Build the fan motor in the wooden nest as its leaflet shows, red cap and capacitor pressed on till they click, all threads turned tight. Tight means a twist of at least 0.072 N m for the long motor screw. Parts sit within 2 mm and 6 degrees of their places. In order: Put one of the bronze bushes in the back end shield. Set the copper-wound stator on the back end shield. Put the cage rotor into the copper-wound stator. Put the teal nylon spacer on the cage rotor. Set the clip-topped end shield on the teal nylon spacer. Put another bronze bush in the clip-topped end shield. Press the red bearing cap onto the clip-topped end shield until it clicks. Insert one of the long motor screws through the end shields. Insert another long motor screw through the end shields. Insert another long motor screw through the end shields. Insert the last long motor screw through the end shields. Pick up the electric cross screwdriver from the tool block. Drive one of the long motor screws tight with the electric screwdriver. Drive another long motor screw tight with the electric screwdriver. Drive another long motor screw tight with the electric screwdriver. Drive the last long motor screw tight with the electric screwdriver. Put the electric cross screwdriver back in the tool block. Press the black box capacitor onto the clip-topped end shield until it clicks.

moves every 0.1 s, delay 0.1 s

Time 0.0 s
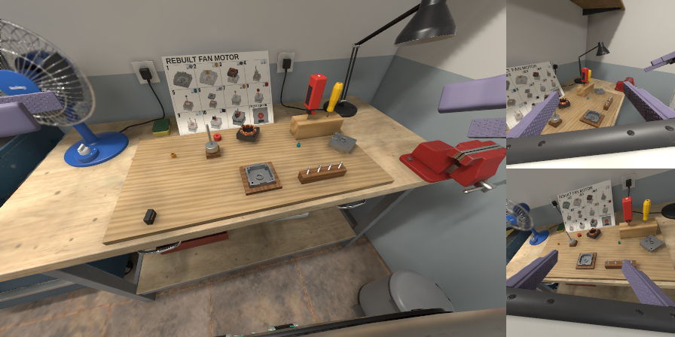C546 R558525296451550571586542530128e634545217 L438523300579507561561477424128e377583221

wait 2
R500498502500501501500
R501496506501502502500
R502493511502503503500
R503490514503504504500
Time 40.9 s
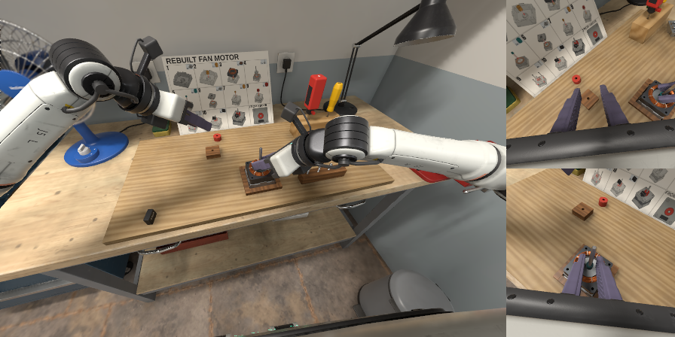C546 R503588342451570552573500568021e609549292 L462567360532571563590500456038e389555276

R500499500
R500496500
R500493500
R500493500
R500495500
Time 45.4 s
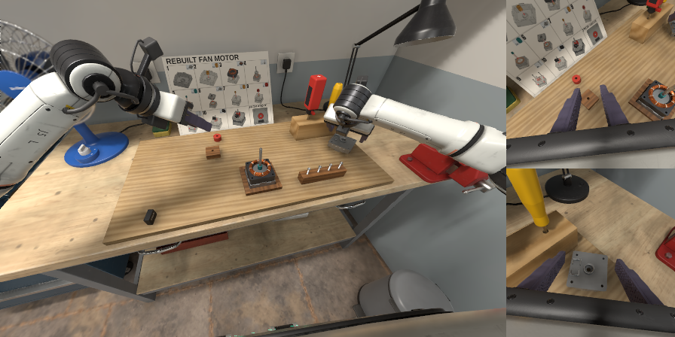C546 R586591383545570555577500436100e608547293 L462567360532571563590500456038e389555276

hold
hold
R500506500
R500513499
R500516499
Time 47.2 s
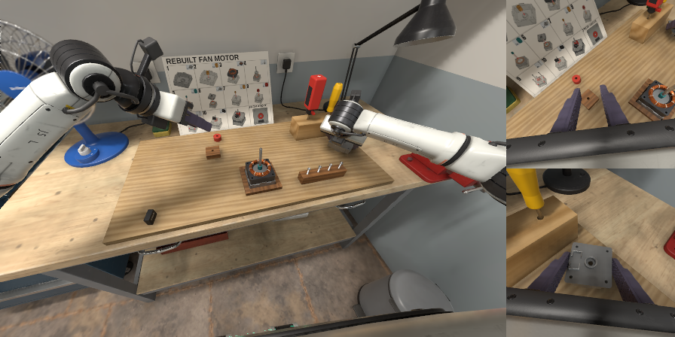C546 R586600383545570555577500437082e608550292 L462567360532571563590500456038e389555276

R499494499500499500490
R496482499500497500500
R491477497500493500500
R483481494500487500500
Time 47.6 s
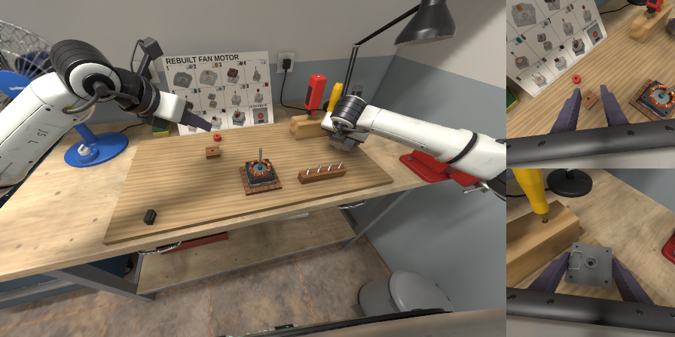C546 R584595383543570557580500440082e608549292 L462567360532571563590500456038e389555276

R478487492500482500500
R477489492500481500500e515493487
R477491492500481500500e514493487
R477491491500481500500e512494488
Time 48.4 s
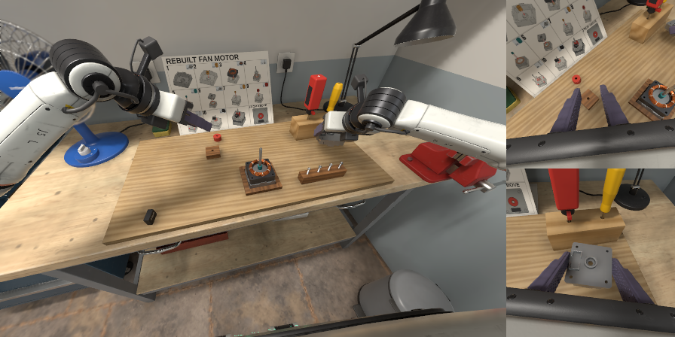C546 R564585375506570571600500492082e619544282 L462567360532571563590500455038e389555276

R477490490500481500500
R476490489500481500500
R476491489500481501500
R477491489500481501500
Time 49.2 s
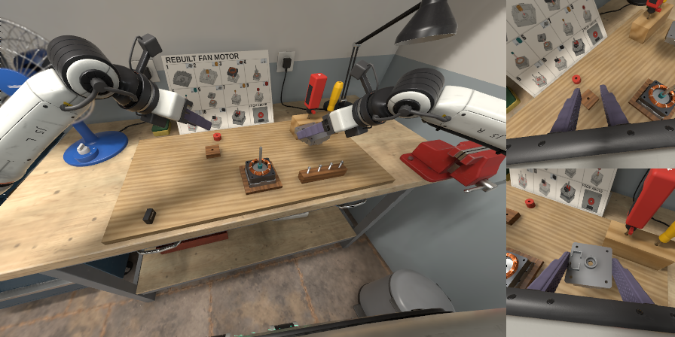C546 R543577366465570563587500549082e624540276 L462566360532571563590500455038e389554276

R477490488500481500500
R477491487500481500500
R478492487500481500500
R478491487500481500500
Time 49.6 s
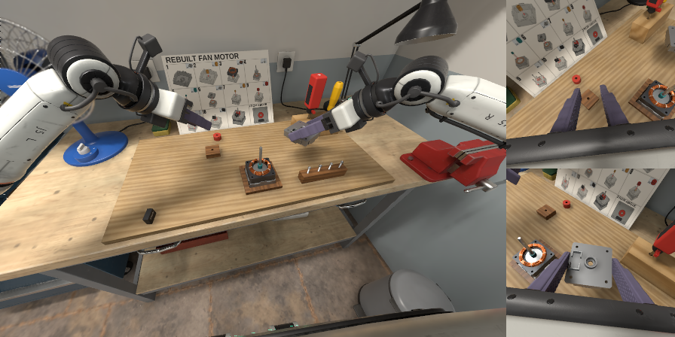C546 R533573360449570550569500572082e623540277 L462566360532571563590500456038e389554276

R478491487500481500500e493496510
R478491486500481500500
R479491486500481500500
R478491486500481500500
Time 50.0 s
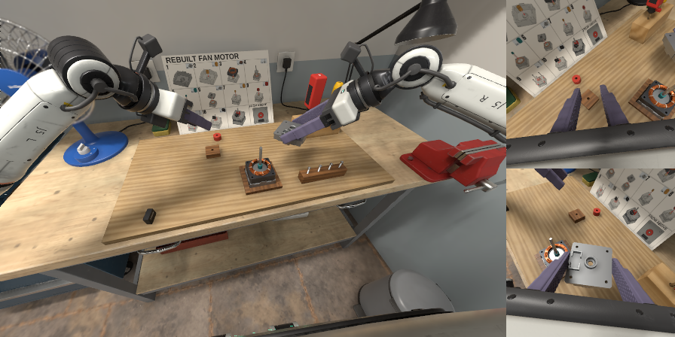C546 R523569354436570532545500589082e620539281 L462566360532571563590500456038e389554276

R479491487500482500500
R480491487500482500500
R480491486500481500500
R479491486500481501500
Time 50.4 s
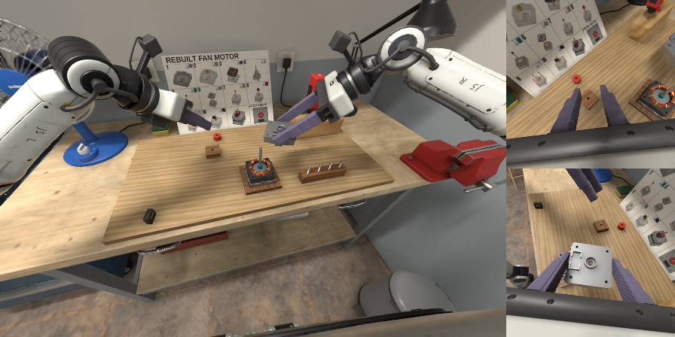C546 R514565348430570513518500598082e614539288 L462566360532571563590500456038e389554276

R480491486500481500500
R481491486500482500500
R483498487501484500500
R486512490501486500500
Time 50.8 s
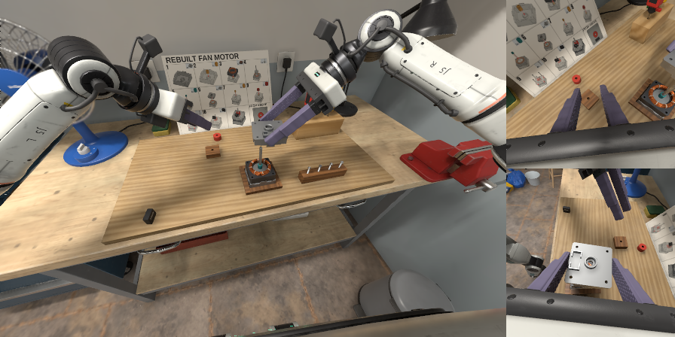C546 R505561342429570492489500599082e604539296 L462567360532571563590500456038e389554276

R490519493500490500500
R496519497
R500513499
R501505500
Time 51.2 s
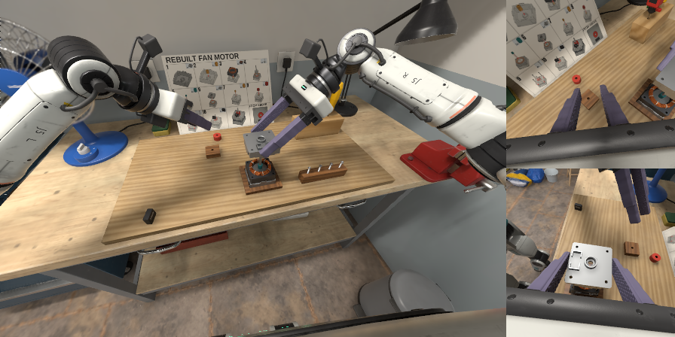C546 R502569339431570484477500597082e600542299 L462566360532571563590500456038e389554276

hold
hold
hold
R500502500
R499505500500499500500
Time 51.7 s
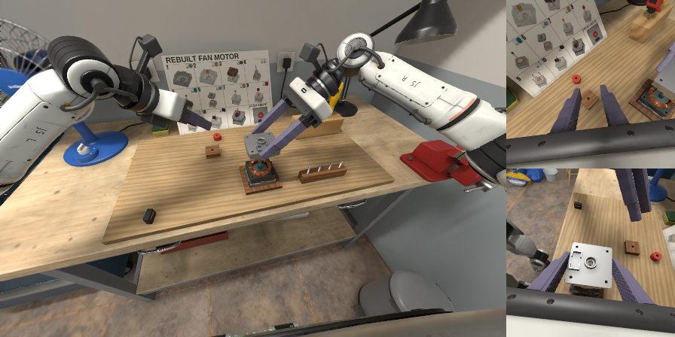C546 R502570340431570484478500597082e600543299 L462566360532571563590500455038e389554276

R499506499
R499505499
R500503500
R500503500
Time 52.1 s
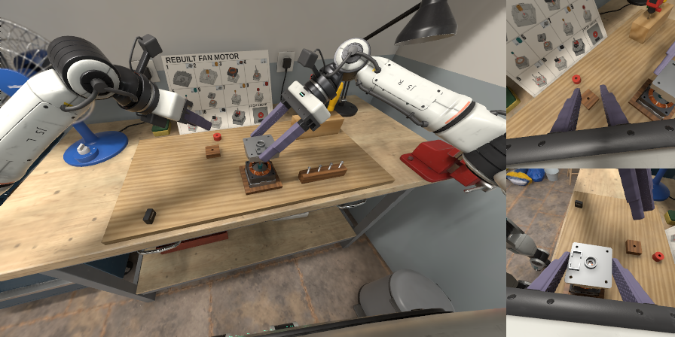C546 R501572339431570484477500597082e600544299 L462567360532571563590500456038e389554276

R500504500
R500504500
R501503500
hold
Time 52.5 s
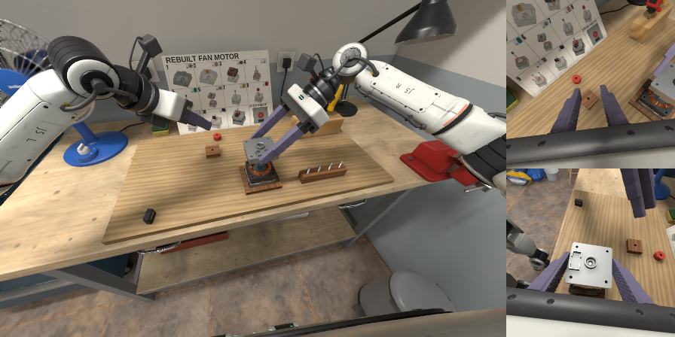C546 R501574339431570484477500597082e600545299 L462566360532571563590500456038e389554276

hold
hold
R500507500
R500516500
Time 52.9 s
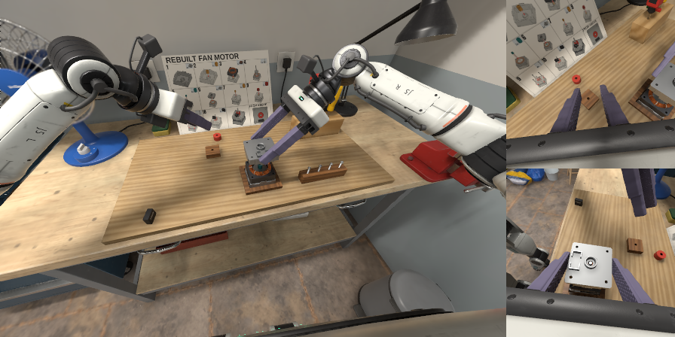C546 R502574340431570484477500597082e600545299 L462566360532571563590500456038e389554276

R500523500
R500524500
R500520500
R500515500
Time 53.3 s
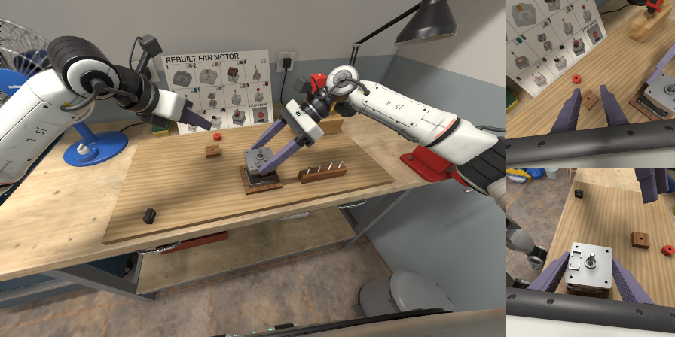C546 R502584339431570484477500597082e600549298 L462566360532571563590500456038e389554276

R500511500
R500508500
R500504500
hold
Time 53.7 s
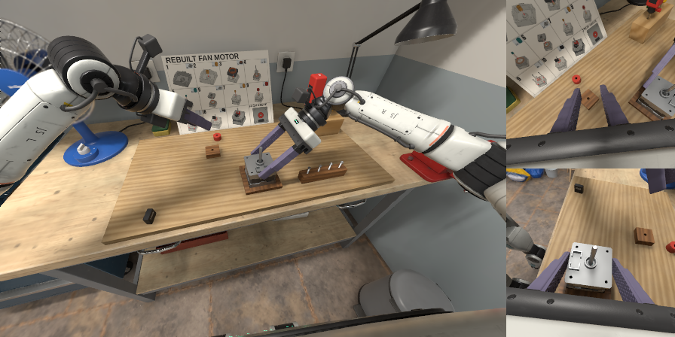C546 R501588339430570484477500597082e601551297 L462566360532571563590500456038e389554276

hold
R500503500500500500514
hold
R500502500500500499500
hold
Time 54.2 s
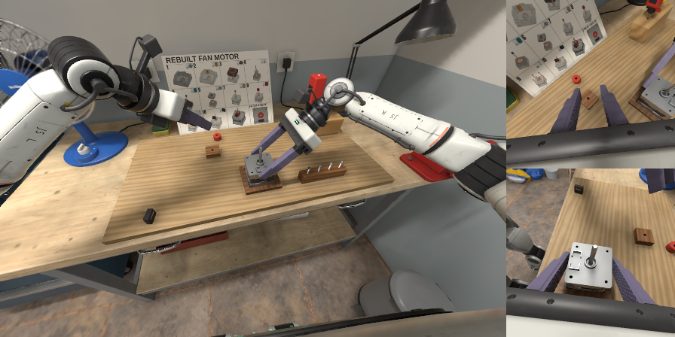C546 R502589339430570484477500597096e601552297 L462567360532571563590500456038e389554276

hold
hold
R500488500
R500475500
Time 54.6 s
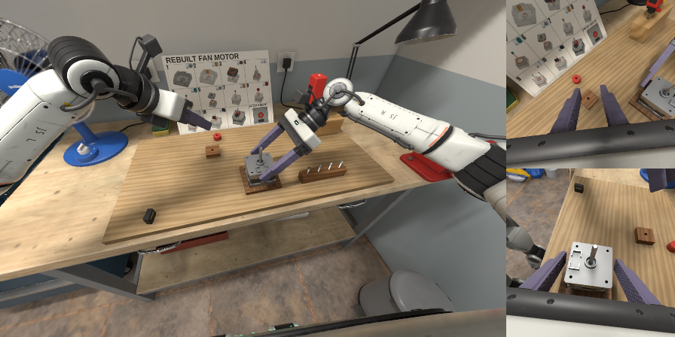C546 R502588339431570483477500597096e601551297 L462566360532571563590500456038e389554276

R501464502499503499500e499480504
R502460503498506497500
R504468506497510495500
R506480509496513493500
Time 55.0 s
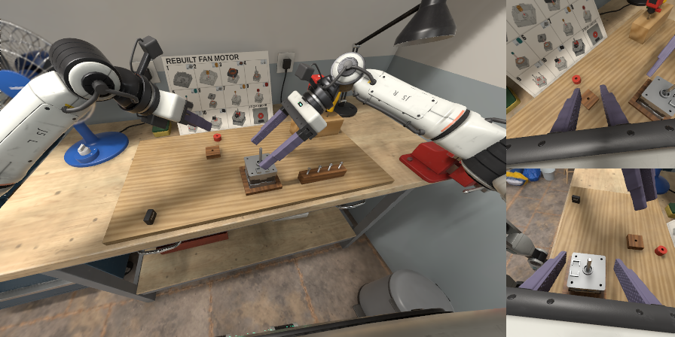C546 R502575340431571486481502598096e601545299 L462567360532571563590500455038e389555276

R508490510495515492500
R508496510495515492500
R508499510495516492500
R507499510495516492500
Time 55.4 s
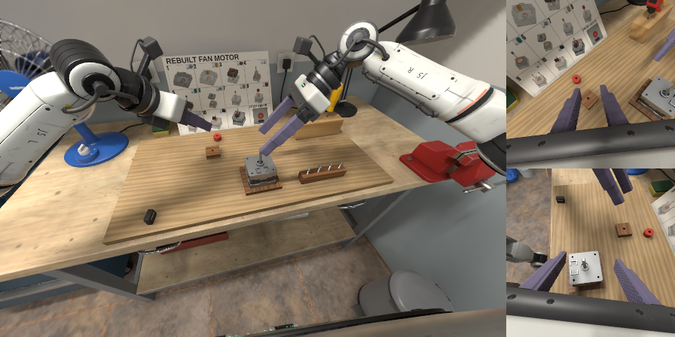C546 R506570345439579496507511599096e600537299 L462567360532571563590500456038e389555276

R508499510495515492500
R508499510496515492500
R508500509496516492500
R508499509495516492500
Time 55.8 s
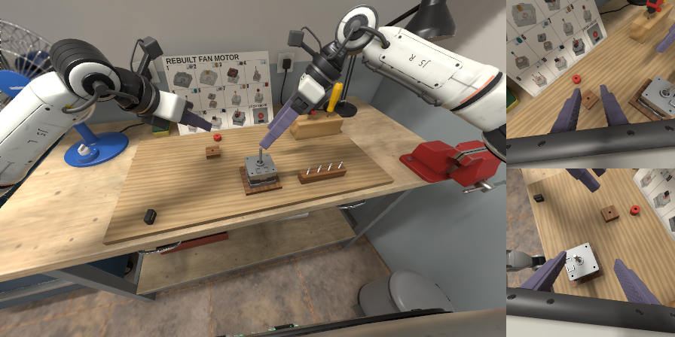C546 R509569349448585502529515595096e599533300 L462567360532571563590500456038e389555276

R509498509495516492500
R509498509496516492500
R509499508496515492500
R508499508495515492500
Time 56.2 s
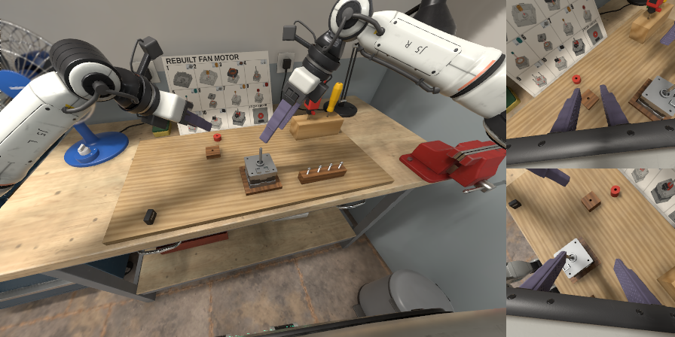C546 R513569353460591508553517583096e595528302 L462567360532571563590500456038e389555276

R508499509495516491500
R509498508495516491500
R509498507495515492500
R509498508496515492500
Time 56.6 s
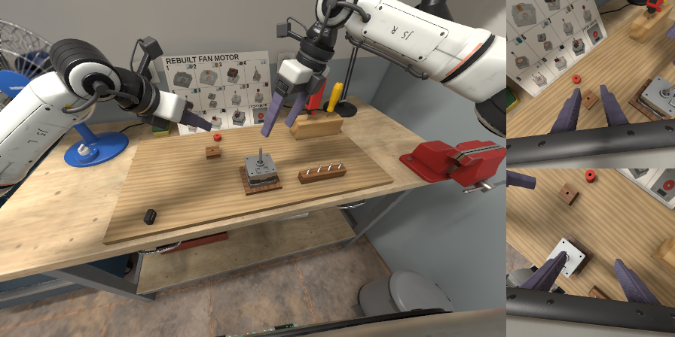C546 R517568357475597508576514564096e588522304 L462567360532571563590500456038e389555276

R509498508496516492500
R508498507495516492500
R508498507495516492500
R508498507496515492500
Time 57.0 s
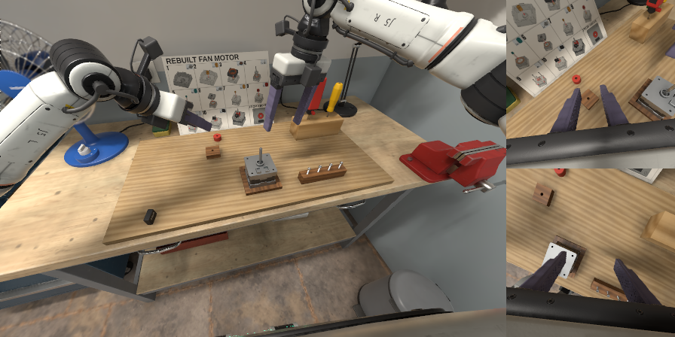C546 R520567360487599505589509545096e582519306 L462567360532571563590500456038e389555276

R508502506496513492500
R506505505497511494500
R504510504498507496500
R502512502
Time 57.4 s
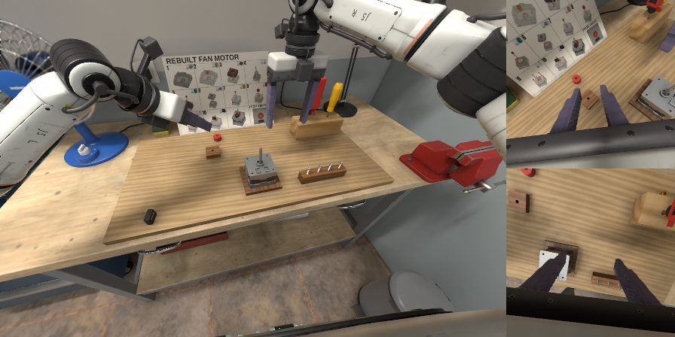C546 R524568362499600500597501524096e572518308 L462567360532571563590500456038e389555276

R501508500
R500503500
hold
hold
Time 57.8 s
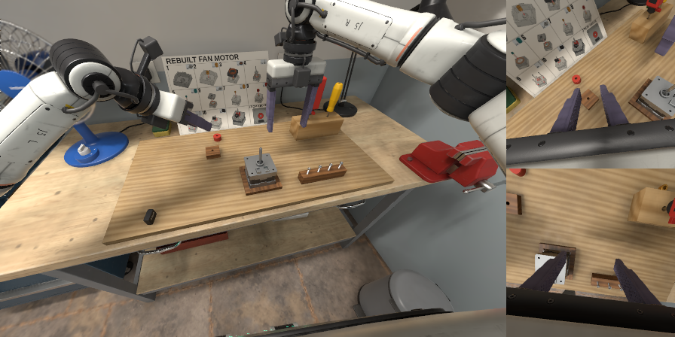C546 R524571363500600500597500523096e573519308 L462567360532571563590500455038e389555276

R501500499
R502500497500501500500 L502500499 B502500502
R503500496 L503500497 B503500505
R503500495e508496497 L504500496500501500500 B505500507
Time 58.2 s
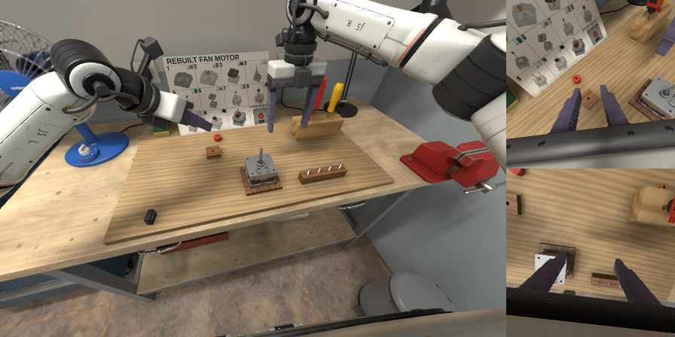C546 R525571362500600500597500523096e574519308 L463567360532571563590500455038e389555276

R505500493500501500500 L505500494 B507500509
R508500491 L508500493500501500500 B508500510
R510500489500501500500 L510501493500502500500 B509500512
R512499487500502500500 L512500492500503500500 B511500514
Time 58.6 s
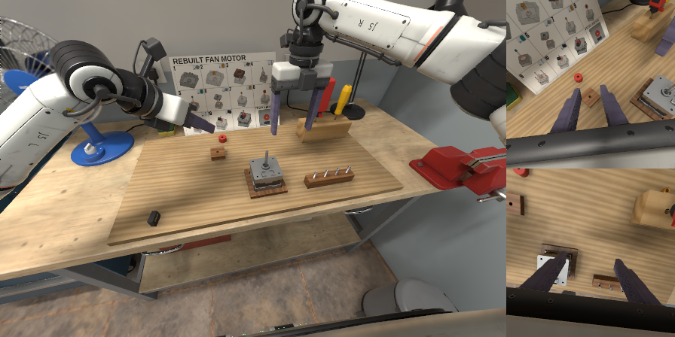C546 R527571358500600500598500521096e579518305 L466567357533571563589500454038e390555276

R514499485500503500500 L514500491500503500500 B512500516
R515500484499503500500 L515501490500502500500 B513500518
R517500483499503500500 L517500489500503500500 B514501519
R518500481499503500500 L518500488500504500500 B515501520
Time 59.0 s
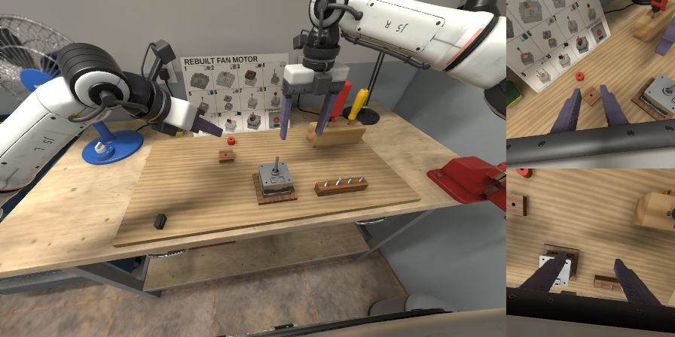C546 R534571352500600500598500517096e588518302 L472567353535570562587500451038e391555277

R519501480499504500500 L520500488499504500500 B516500520
R521501479500504500500 L521500488499504500500 B516500521
R522500479500504500500 L522500488500504500500 B516500521
R520499478499504500500 L521500486500504500500 B516500521
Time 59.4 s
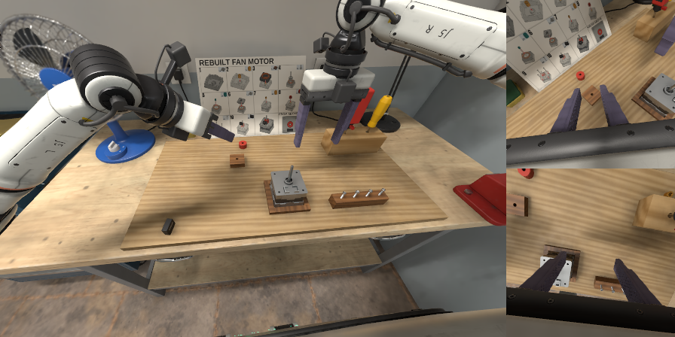C546 R543571343500600501599500511096e600519296 L481567347539571559584500445038e395556280

R520500477499504500500 L521500486500504500500 B516500521
R520500478499504500500 L522500487500504500500 B515501521
R519500478499504500500 L521500487500504500500 B515501520
R518500478499504500500 L519500487500504500500 B514500519
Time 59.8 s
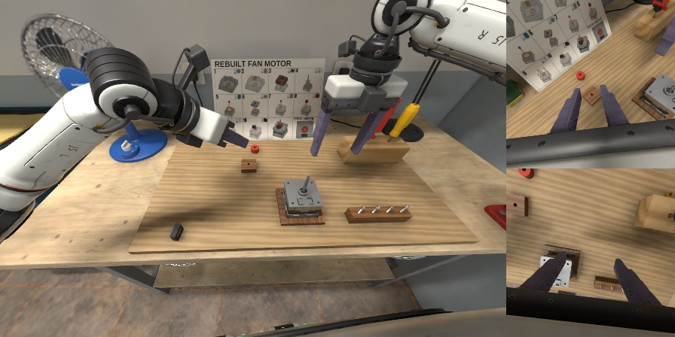C546 R552571331500600500600500504096e612521288 L491567341543571556580500440038e400556284

R519500479500504500500 L519500488500504500500 B513500518
R518500480500504500500 L519500488500504500500 B513500517
R515500481499503500500 L517500488500504500500 B512500515
R513500484499503500500 L515500491500504500500 B510500514
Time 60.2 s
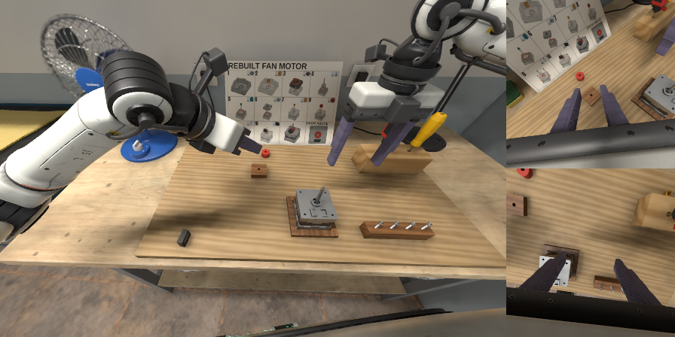C546 R560571322500600500600500499096e620523280 L499567335546571554576500435038e404556286

R513500485499503500500 L514500492500503500500 B508500512
R511499486500503499500 L512500492500503500500 B507500509
R509500489 L511500494 B506500507
R507500492499502500500 L509500496500502500500 B504500506
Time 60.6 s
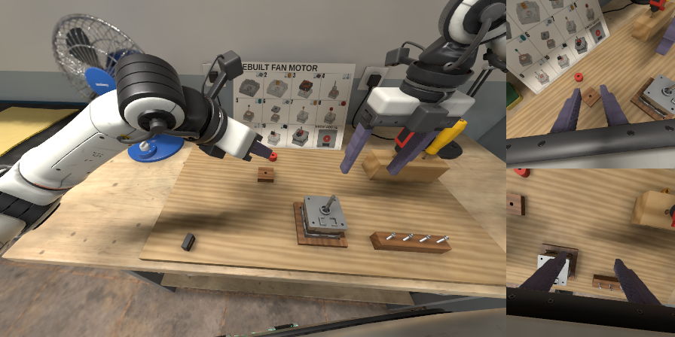C546 R565571317500600501600500495096e623524275 L504567332548571552573500432038e407556287

R505500495 L506500498 B502500503
R504500496500501500500 L505499498500501500500
R504500497500501500500 L504499499500501500500
R503500499 L503500500
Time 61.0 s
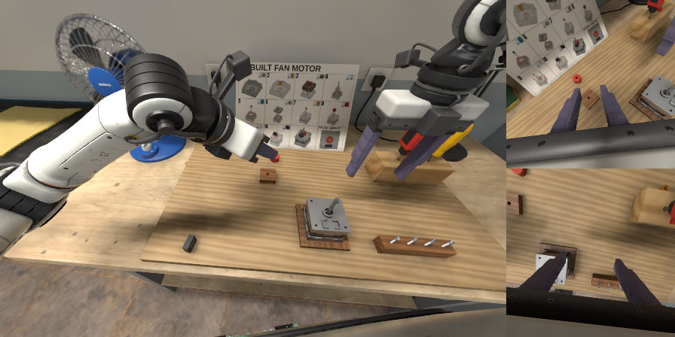C546 R567571315500600500600500493096e625525273 L507567331549571551572500431038e409556288

hold
hold
hold
R503502510499500500460
R506504522498500500460
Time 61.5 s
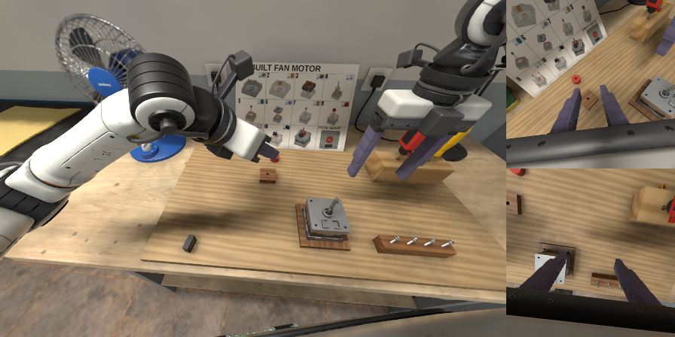C546 R567571315500600500600500492096e625526273 L508567331549571551572500430038e409555289

R509505534496500500460
R511506543496500500500
R512508547496500500460
R513508548496500500468
